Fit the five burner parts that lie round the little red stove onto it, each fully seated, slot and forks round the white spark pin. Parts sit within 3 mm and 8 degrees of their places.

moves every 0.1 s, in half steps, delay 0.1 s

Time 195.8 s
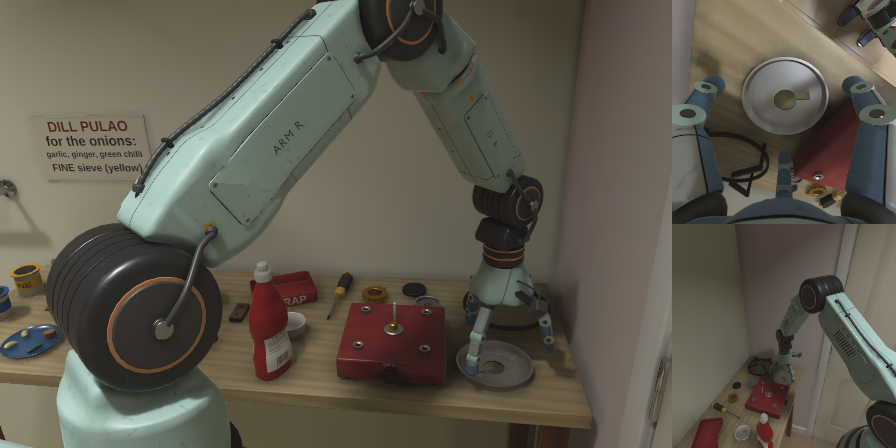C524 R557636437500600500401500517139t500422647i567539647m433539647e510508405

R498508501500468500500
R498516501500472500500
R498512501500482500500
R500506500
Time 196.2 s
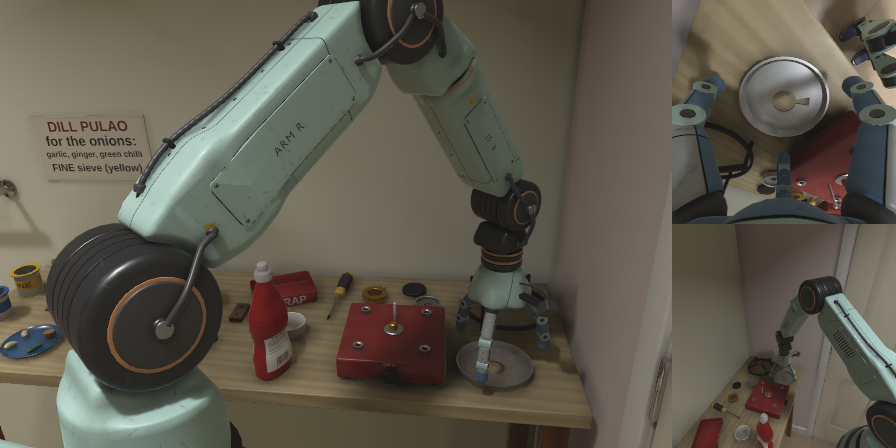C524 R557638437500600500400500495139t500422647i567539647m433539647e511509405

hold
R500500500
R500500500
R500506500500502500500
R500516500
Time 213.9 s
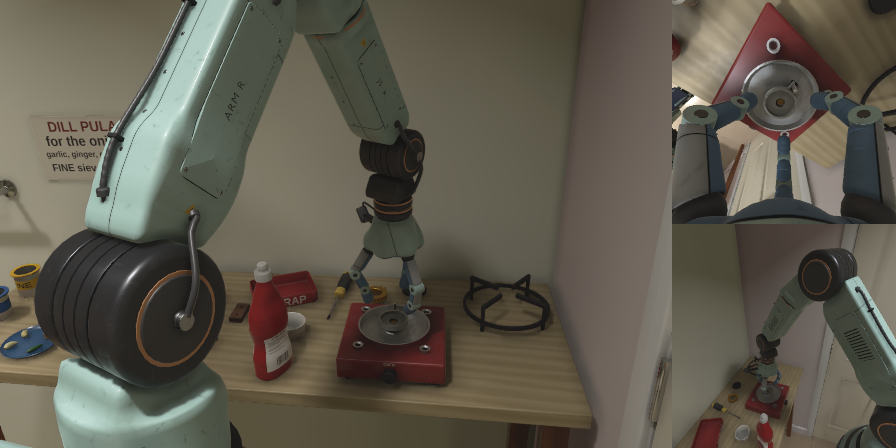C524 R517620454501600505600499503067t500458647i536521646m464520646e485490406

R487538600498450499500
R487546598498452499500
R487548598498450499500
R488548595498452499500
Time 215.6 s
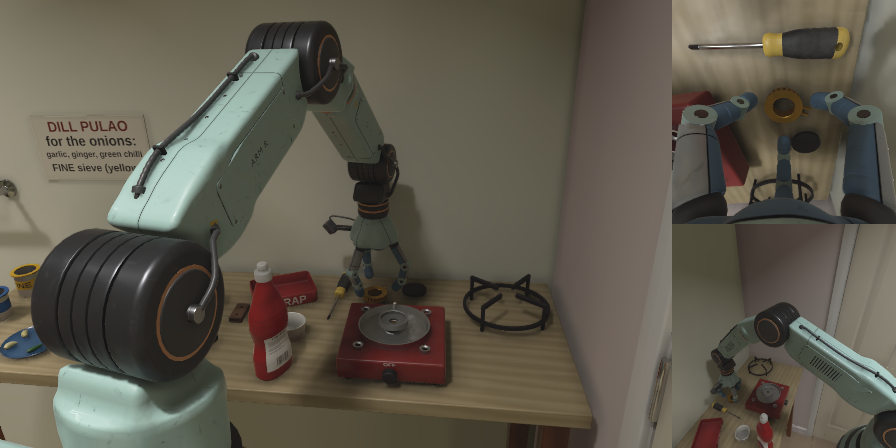C524 R511640496500600500573500569067t500458647i536521646m464520646e485524433

R500522500
R500514500
hold
hold
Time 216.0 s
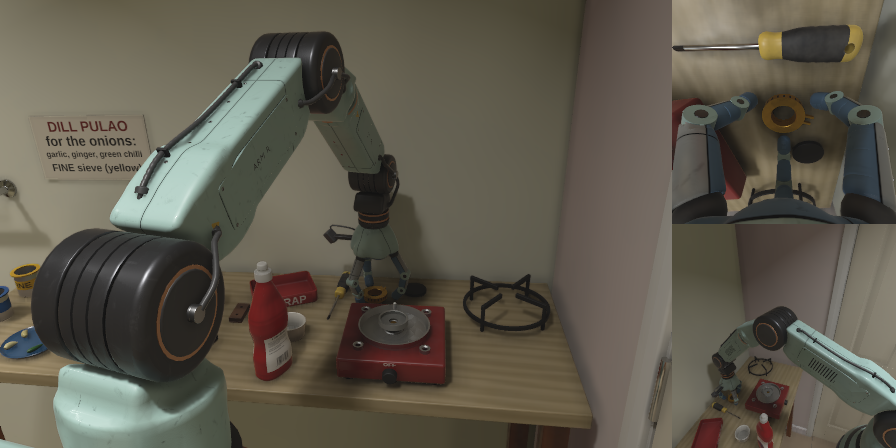C524 R511645496500600500573500569067t500458647i536521646m464520646e486527434

hold
Rt500512500i490494500m510494500
hold
Rt500512500i490494500m510494500
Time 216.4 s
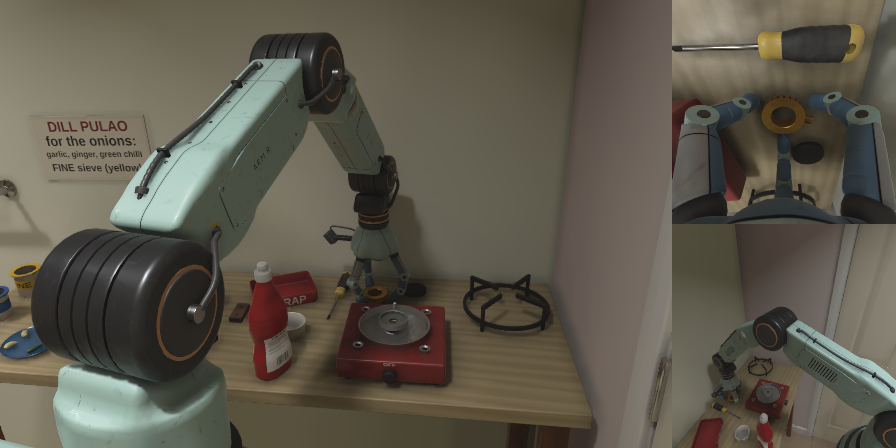C524 R511645496500600500573500569057t500464647i532518646m468518646e486527434

Rt500502500i498499500m502499500
Rt500504498i495498498m504498498
Rt500507496i491495496m509495496
Rt500510497i488493496m511494496
Rt500508497i489493496
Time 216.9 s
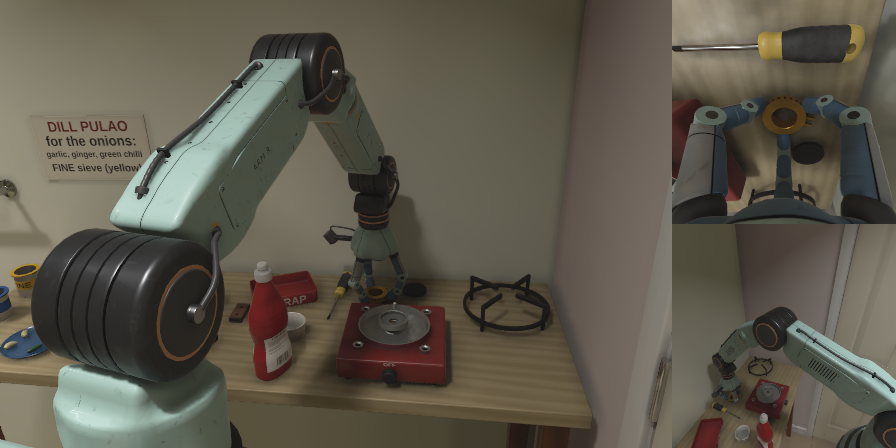C524 R511645496500600500573500569045t500470646i527516646m474515646e486527434

R500498500t500508498
R500494500
R501482498
R501468496
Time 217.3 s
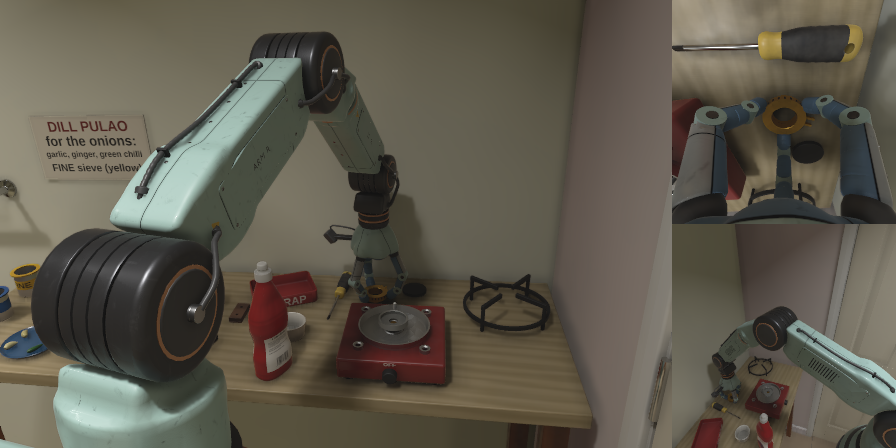C524 R512644496500600500573500569045t500470646i527516646m474515646e486527434

R502454480500494500500
R505442454500486500500
R508440431500480500500
R509448419500478500500
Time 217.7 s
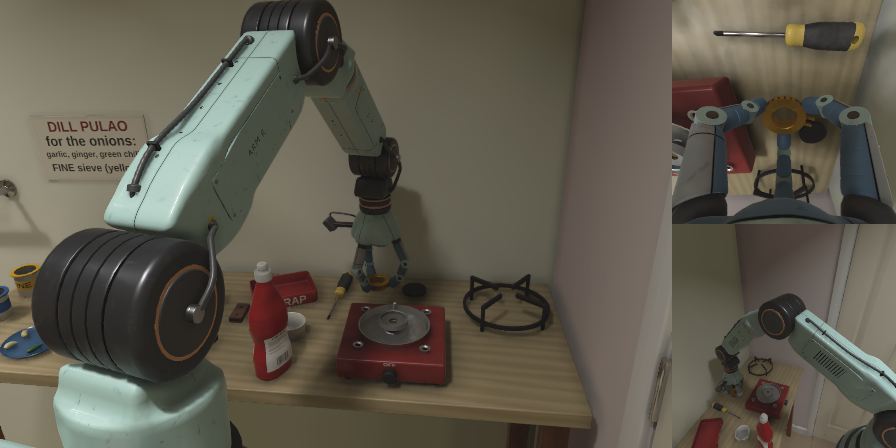C524 R513633489500600501568500574045t500470646i527516646m474515646e485517430

R509454413498476499500
R509456413498474501500
R511456414498474501500
R509458413498476499500
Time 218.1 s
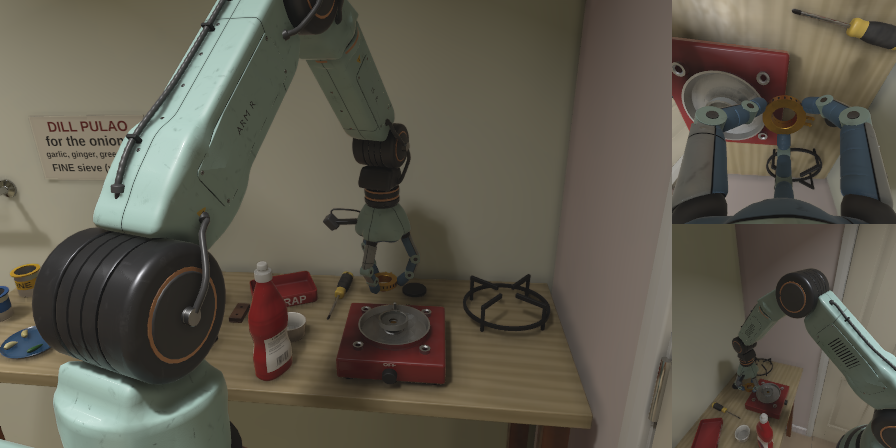C524 R515623470500600501553500585045t500470646i527516646m474515646e485501418

R510472417500478500500
R509500428499482502500
R506518445498490501500
R504522472498496499500
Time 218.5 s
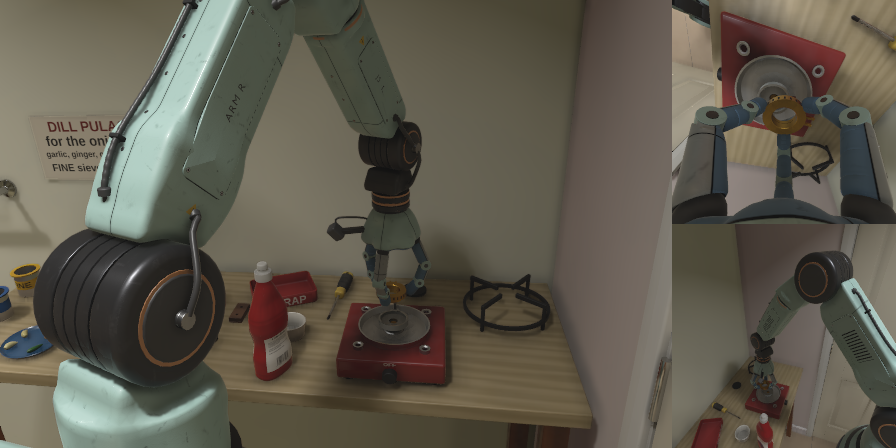C524 R517620453500600501539499592045t500470646i527516646m474515646e485491407

R502516488
R500508494
hold
hold
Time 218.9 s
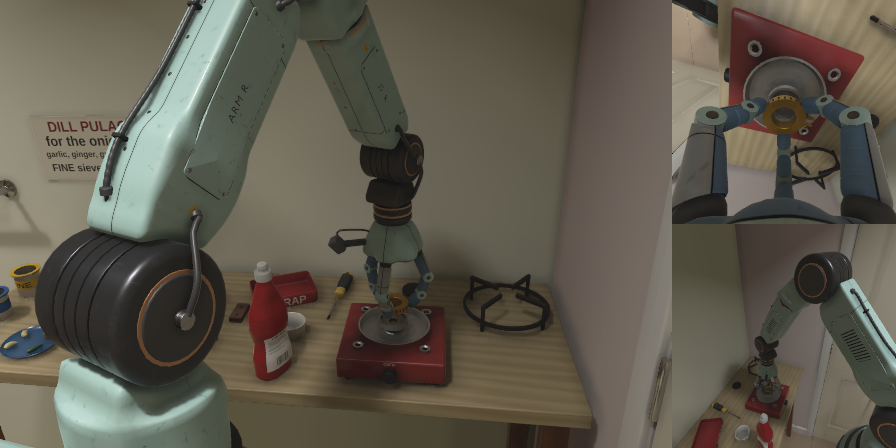C524 R517623450500600500538500592045t500470646i527516646m474515646e486492407

hold
R499504502
R499510504500502500500
R499516504
R499520502
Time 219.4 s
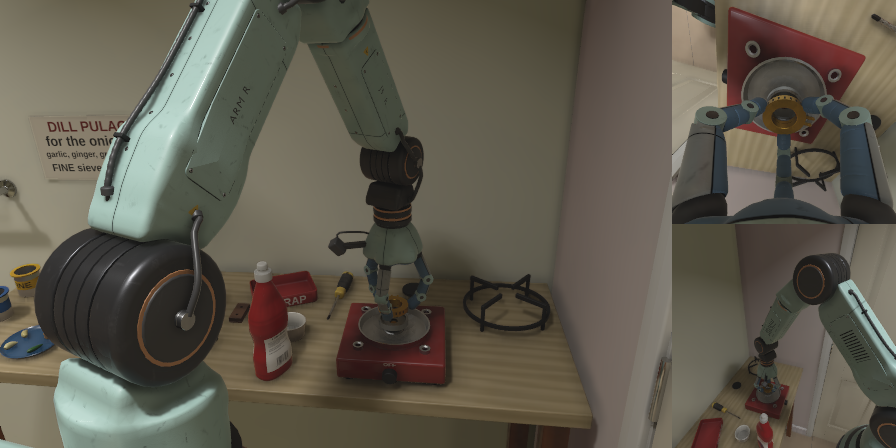C524 R517625451500600500539500592045t500470646i527516646m474515646e486492408

R500518500
R501514498
R500508500
R500504500
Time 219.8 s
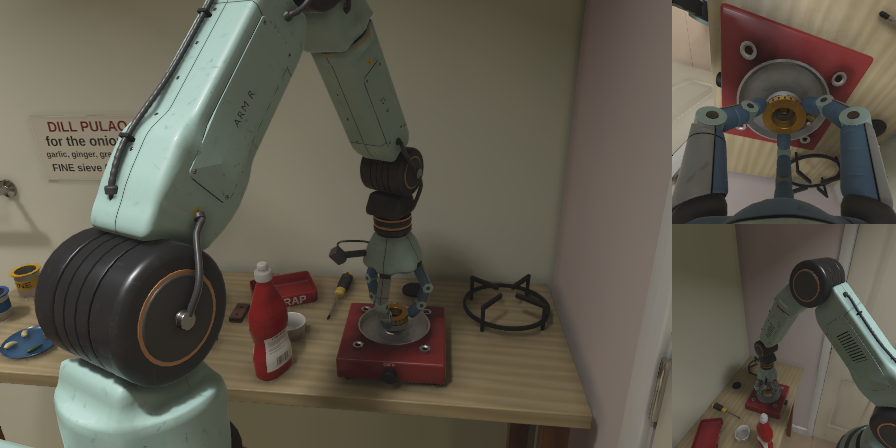C524 R517629451500600500539500592045t500470646i527516646m474515646e487495410

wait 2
Rt500504499i495496499m505497499
Rt500499500i499500500m501500500
Rt500498500i502501500m498501500
Rt500496500i503502500m496502500
Rt500491500i508504500m492505500
Ri508504500m492505500
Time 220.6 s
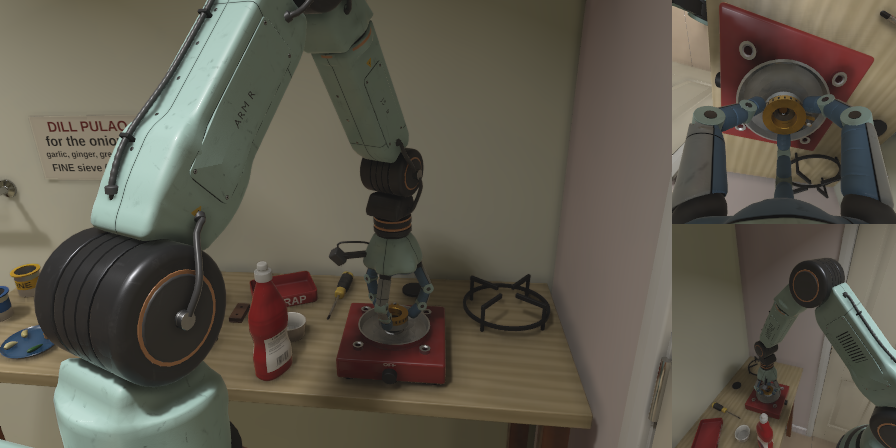C524 R517629451500600500539500592050t500467646i529517646m472516646e488495410

Ri505503500m495503500
hold
R500494500
R500484500
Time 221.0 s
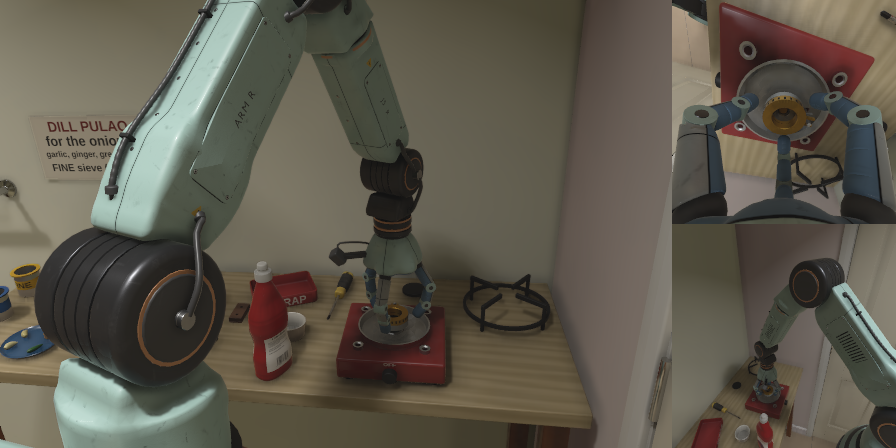C524 R517629451500600500539500592065t500459646i536520646m465520646e488495410

R502468507
R506452521500496500500
R513458546500492500500
R523484571500488500500
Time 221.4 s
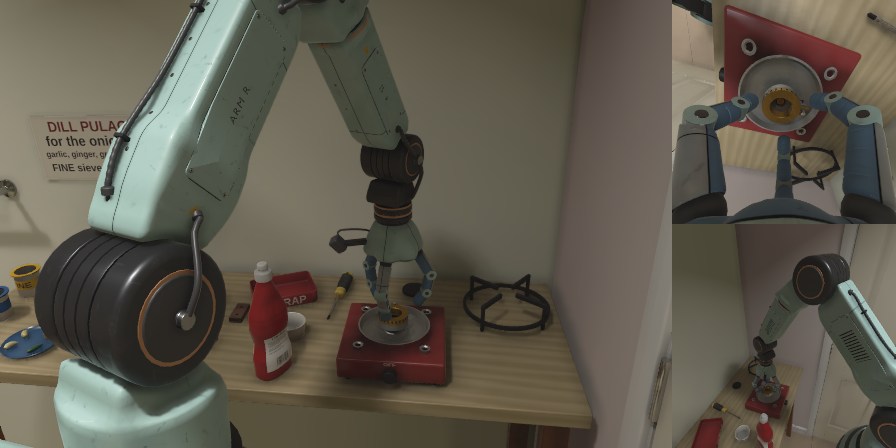C524 R518622453500600500538500593065t500459646i536520646m465520646e486492408

R528506588500484500500
R530516595502484501500
R528518594502484499500
R529518592502484499500
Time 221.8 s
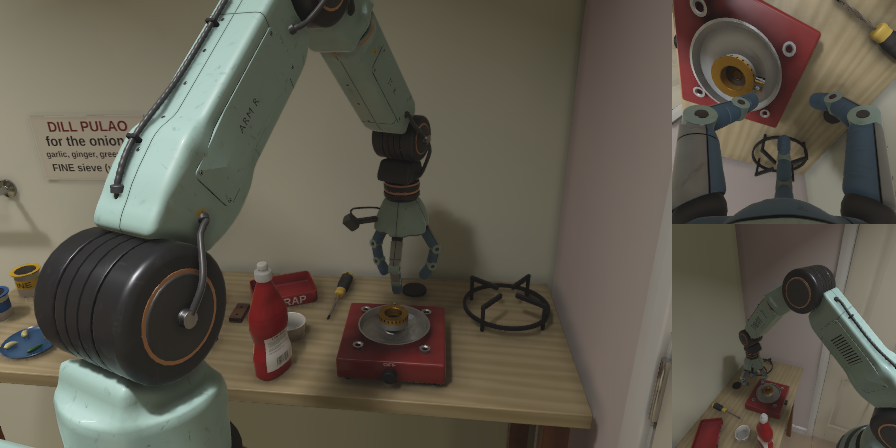C524 R523621471500600500528500596065t500459646i536520646m465520646e488501416

R528526590502486499500
R527540585502488499500
R523552571502490499500
R517560555
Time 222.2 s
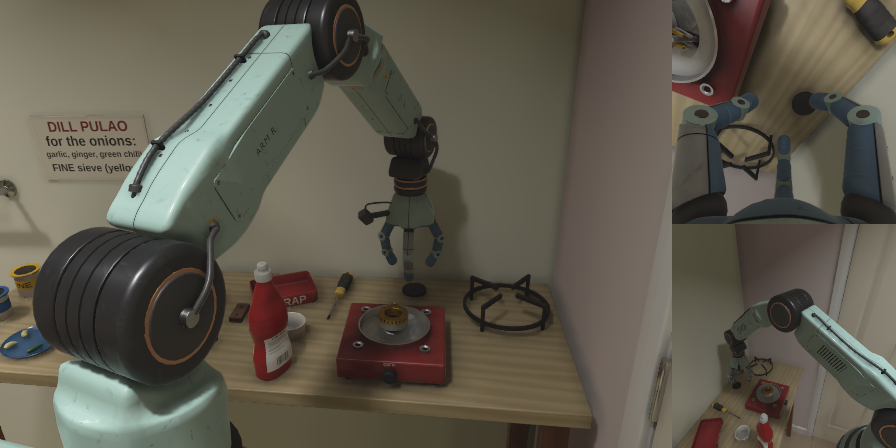C524 R529627490500600501517499598065t500459646i536520646m465520646e492517426

R512554537
R508538523
R503520511502500501500
hold
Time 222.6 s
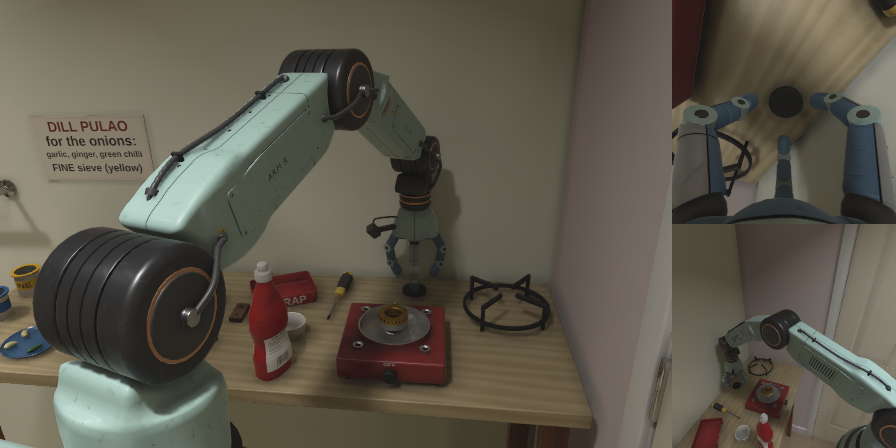C524 R532638499501600501515499599065t500459646i535520646m465520646e495533432

R500502500
hold
hold
R500508500
R500516500
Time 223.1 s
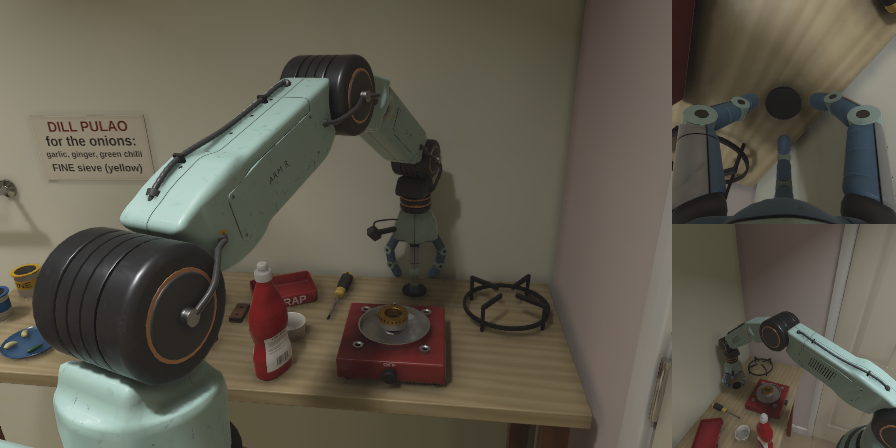C524 R532639500500600502515498599065t500459646i535520646m465520646e495534433

R500524500
R500528500
R500522500
R500514500
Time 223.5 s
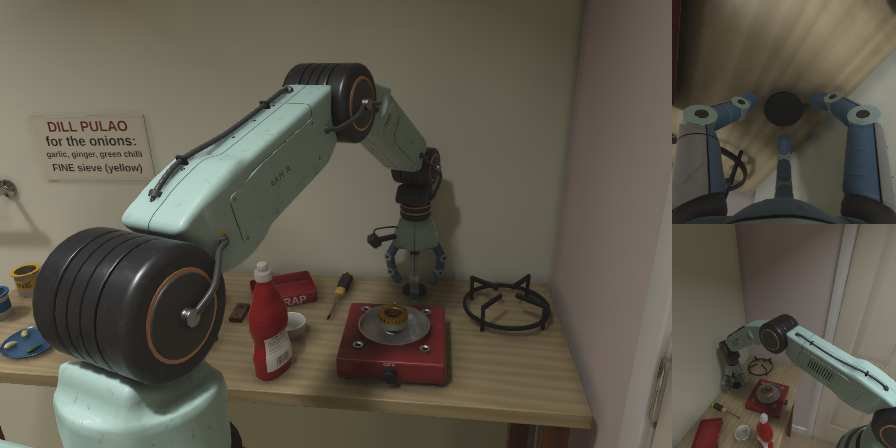C524 R532644500500600502515498599065t500459646i535520646m465520646e496537433

hold
hold
Rt500505500i495497500m505497500
Rt500511500i490494500m510494500
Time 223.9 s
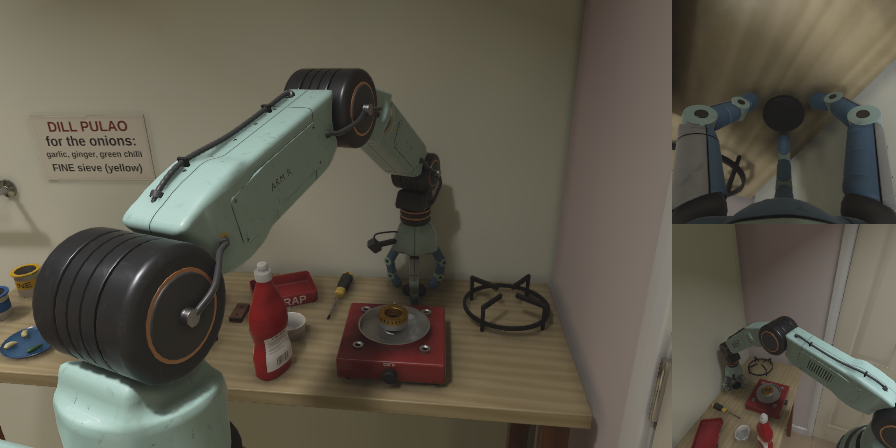C524 R532645500500600502515498599065t500459646i535520646m465520646e496538434

Rt500511500i490494500
Rt500511500i490494500m510494500
Rt500501499i498499499m502499499
Rt500504498i494496497m506497498
Rt500508497i489493495m510494496
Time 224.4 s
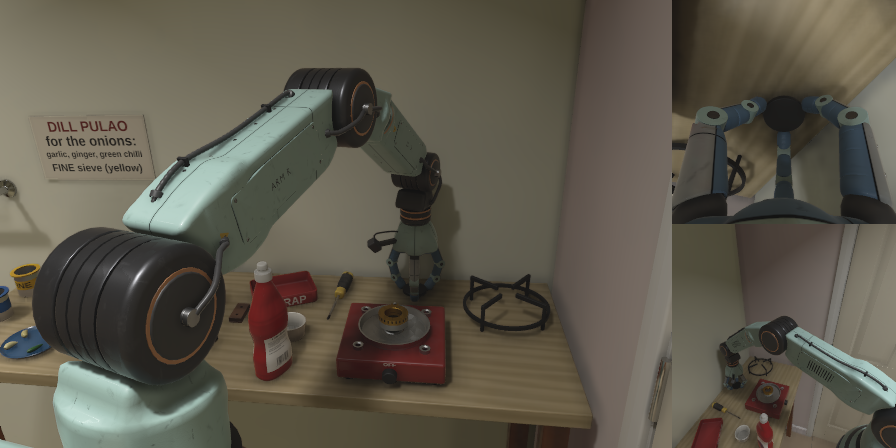C524 R532645500500600502515498599046t500469647i527516647m474515647e496538434

Rt500509497m510494496
hold
R500496500
R498490499
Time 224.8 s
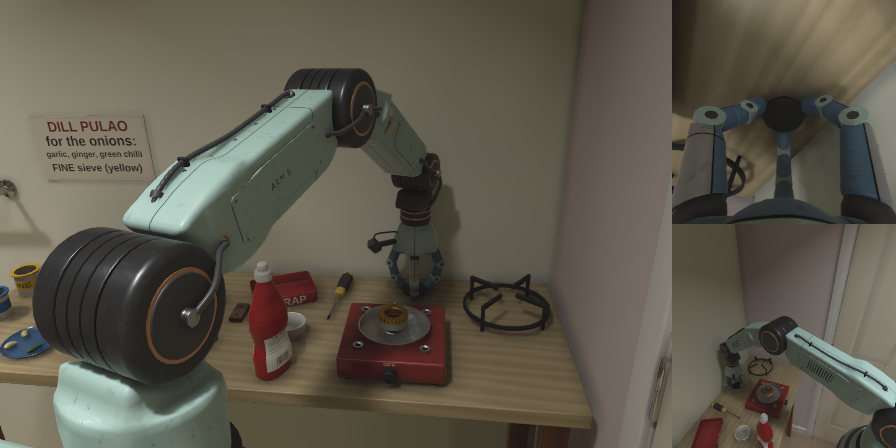C524 R532645500500600502515498599044t500469646i527515646m475514646e496538434

R498472493500498500500
R495458482500496500500
R486450456500490500500
R477448429500484500500
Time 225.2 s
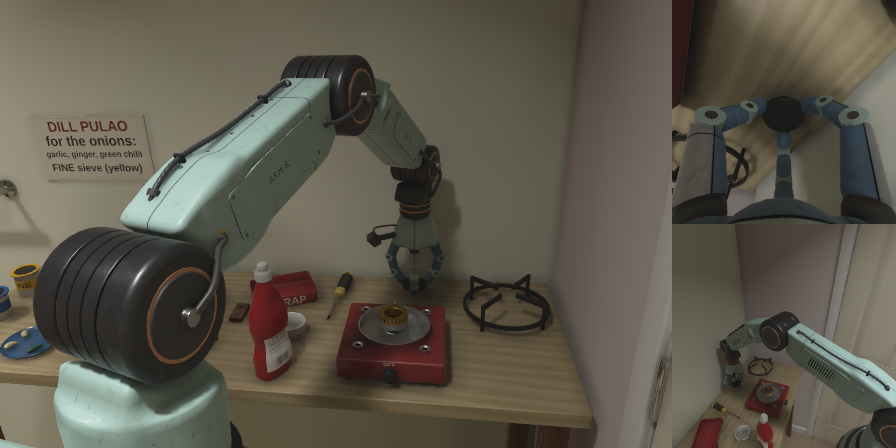C524 R532640498500600502514498599044t500469646i527515646m475514646e495532432

R475448415500482500500
R474452411500480500500
R474454411498480501500
R472454412498480501500
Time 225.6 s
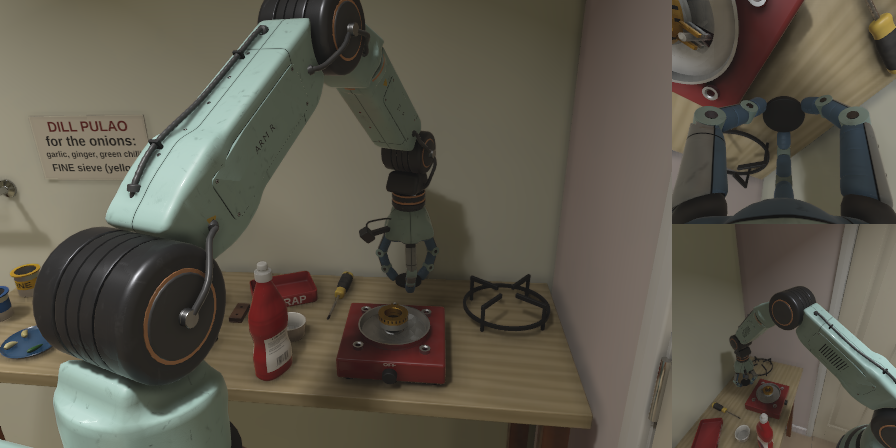C524 R526629481501600503500497600044t500469646i527515646m475514646e491511422

R472454412498480501500
R474458413498482501500
R477480418500484500500
R481506432500488500500
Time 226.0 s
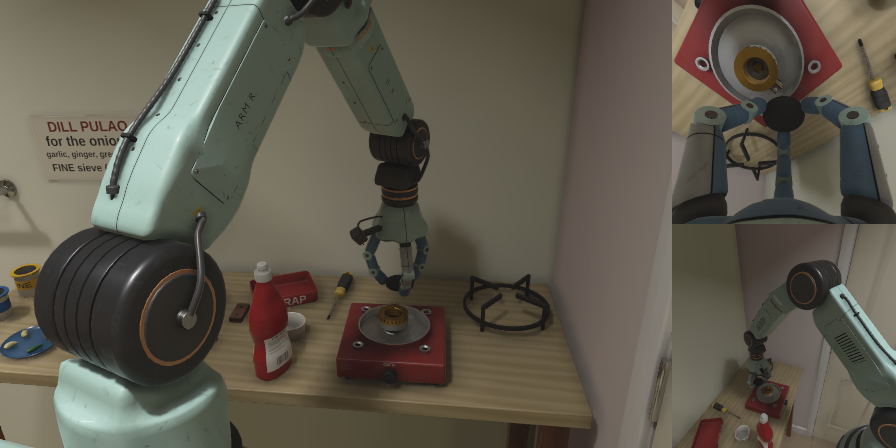C524 R520620462500600502486498599044t500469646i527515646m475514646e486494410

R487518454498494501500
R494520479
R498514493
hold
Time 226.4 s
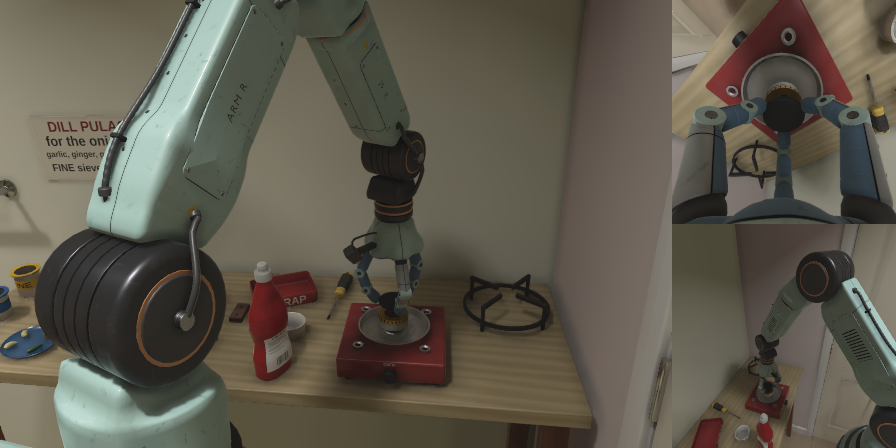C524 R517622451500600502480498598044t500469646i527515646m475514646e486491407

hold
hold
R498506499
R498512501498500499500
R499514502
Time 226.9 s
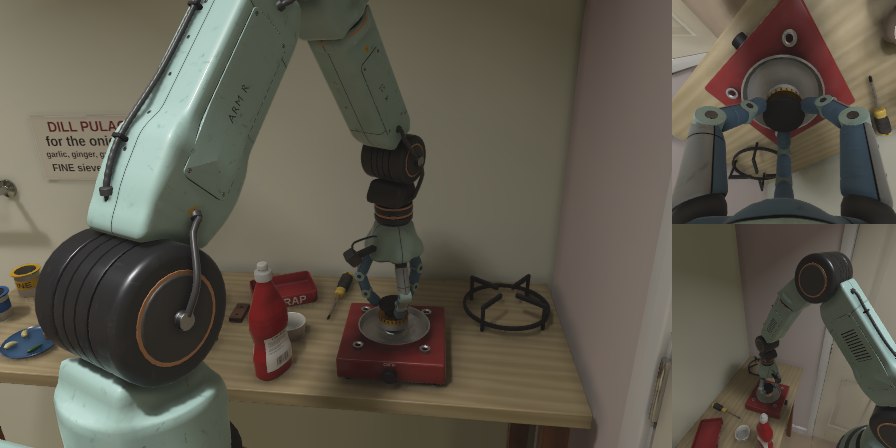C524 R517623451500600502480498598044t500469646i527515646m475514646e486492407

R500514500
R500510500
R500506500
hold
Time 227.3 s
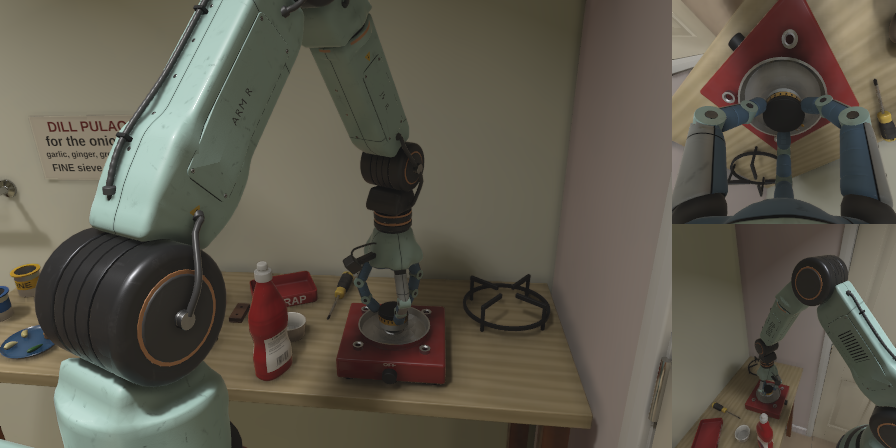C524 R517626451500600501480499598044t500469646i527515646m475514646e487494409

hold
Rt500506498i492495497m507496497
Rt500502499i497498499m502499499
Rt500499500i501501500m499500500
Rt500497500i503502500m497501500
Rt500495500i504502500m496502500
Rt500482500i515509500m484510500
